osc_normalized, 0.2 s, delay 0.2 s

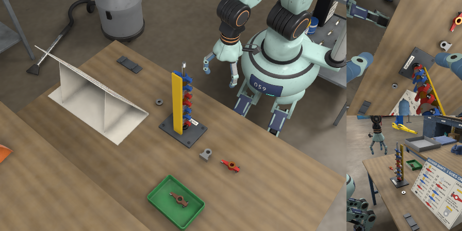R 283 -95 286, 0 -1 -100, 99 -14 0, 98, tips 0 -57 147, 49 28 146, -50 28 147. Base. Camera 1076 217 1171, -49 -33 -80, -53 85 -2

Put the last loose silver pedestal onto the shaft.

[0.186, 0.047, -0.230, 0.000, 0.000, 0.000, -0.38, 0.000, 0.000, 0.000, 0.000, 0.000, 0.000, 0.000, 0.000, 0.000, 0.000, 0.000, 0.000]
